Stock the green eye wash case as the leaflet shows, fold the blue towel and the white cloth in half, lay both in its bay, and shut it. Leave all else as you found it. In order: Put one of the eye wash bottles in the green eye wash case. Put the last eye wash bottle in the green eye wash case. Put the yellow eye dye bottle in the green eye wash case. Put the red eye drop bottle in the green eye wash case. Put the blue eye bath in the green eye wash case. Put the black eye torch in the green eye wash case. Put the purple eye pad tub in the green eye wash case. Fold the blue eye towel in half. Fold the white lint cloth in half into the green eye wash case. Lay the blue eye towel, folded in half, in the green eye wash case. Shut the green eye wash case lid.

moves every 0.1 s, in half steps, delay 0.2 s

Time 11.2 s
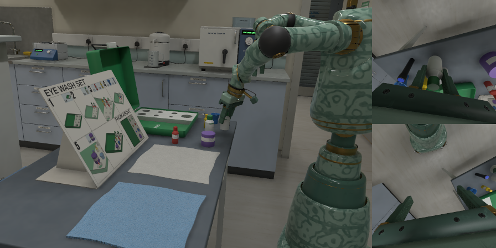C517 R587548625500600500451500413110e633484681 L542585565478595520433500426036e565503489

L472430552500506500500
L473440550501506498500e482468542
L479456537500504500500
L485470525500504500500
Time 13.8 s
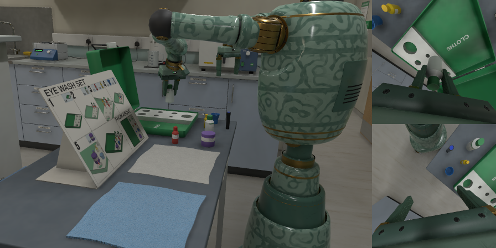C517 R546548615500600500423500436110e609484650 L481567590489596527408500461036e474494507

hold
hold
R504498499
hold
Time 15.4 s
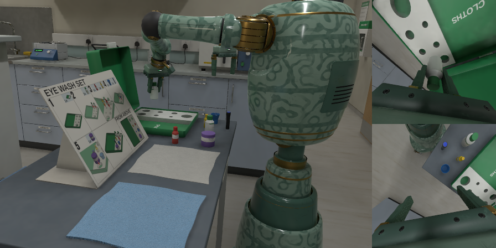C517 R543548615500600500421500439110e607484649 L461569612482596523421500438036e474497533

L471556537501484503500
L484552516e519530532
L494536504502498501500
L500518500
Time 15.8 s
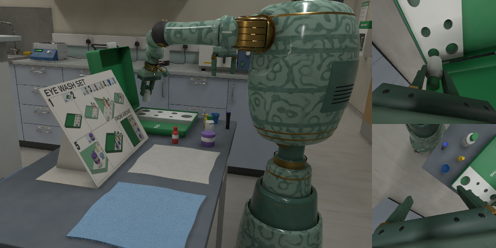C517 R543548615500600500421500439110e608484649 L452578623478596520433500426036e480504545

hold
hold
hold
L503502499
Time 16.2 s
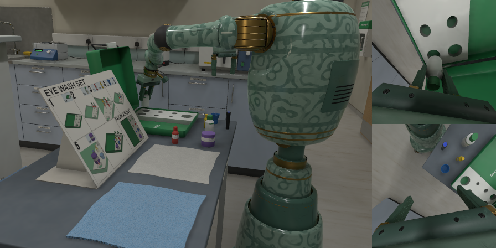C517 R543548615500600500421500439110e608484649 L452582624478595520433500426036e481506546

L504506499
L506508500
L506508500
L507508498
L507508498
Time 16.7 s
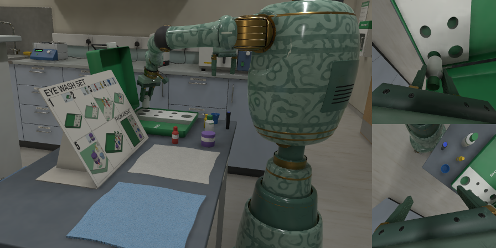C517 R543548615500600500421500439110e608484649 L452583624478595520433500426036e481507546

L506508500
L506510500
L502508501
L497508501
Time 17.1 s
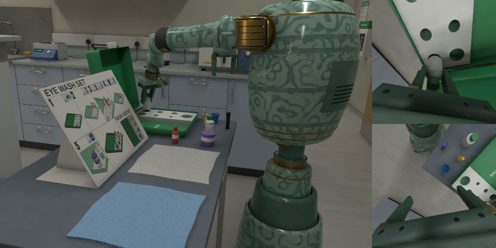C517 R543548615500600500421500439110e608484649 L454585624478595520433500426036e481508546

L495508503
L495508503
L497508501
L500508500
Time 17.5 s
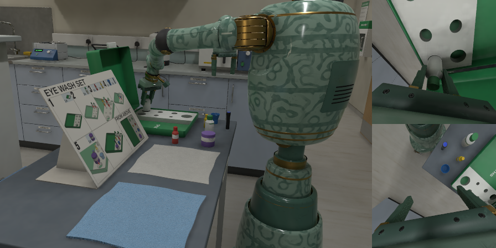C517 R543548615500600500421500439110e608484649 L453588624478595520433500426036e482509548

L500508500
L501510498
L503510499
L503510499
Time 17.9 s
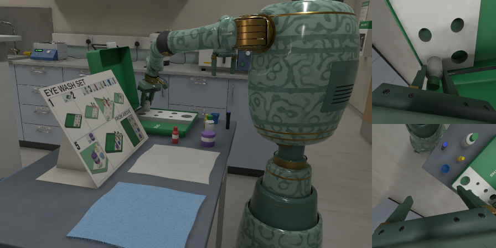C517 R543548615500600500421500439110e608484649 L453590625478595520433500426036e483511548

L501510498
L501510498
L500510500
L500510500
